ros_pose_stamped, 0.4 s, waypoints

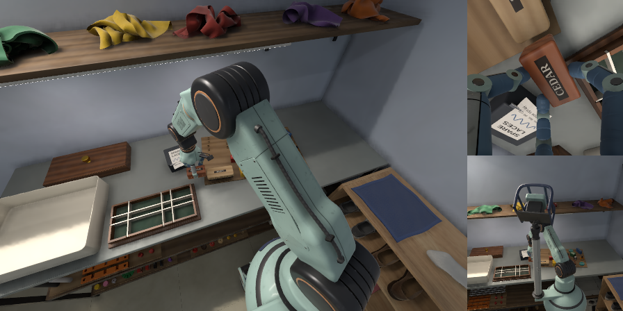R 504 222 104, 1 0 -100, -43 90 0, 45, tips 0 -28 145, 34 19 147, -23 10 144. Base. Head -18 53. Camera 39 186 765, 57 -19 -80, -32 -95 0
pose: {position: {x: 0.5037, y: 0.2218, z: 0.1036}, orientation: {x: -0.221, y: 0.975, z: 0.000, w: 0.007}}
gripper: {position: 0.0454}
thumb: {thumb_x: 0.0000, thumb_y: -0.0282, thumb_z: 0.1451}
index: {index_x: 0.0339, index_y: 0.0193, index_z: 0.1466}
middle: {middle_x: -0.0229, middle_y: 0.0098, middle_z: 0.1443}
base: {forward: 0.0000, left: 0.0000, turn_left: 0.000}
head: {pan: -0.323, tilt: 0.921}

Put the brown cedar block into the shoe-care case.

pose: {position: {x: 0.4501, y: 0.3006, z: 0.0992}, orientation: {x: -0.248, y: 0.969, z: 0.002, w: 0.001}}
gripper: {position: 0.0304}
thumb: {thumb_x: 0.0000, thumb_y: -0.0222, thumb_z: 0.1435}
index: {index_x: 0.0152, index_y: 0.0079, index_z: 0.1405}
middle: {middle_x: -0.0112, middle_y: 0.0133, middle_z: 0.1413}
